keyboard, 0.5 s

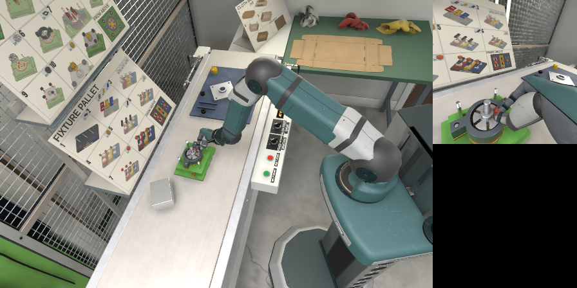R -198 988 735, -53 84 -16, -29 0 96, 0, tips 16 39 124, 16 54 126, 6 45 63. Base. Camera 1077, -10 79 60, 99 12 0

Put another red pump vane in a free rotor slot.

> f1 w3
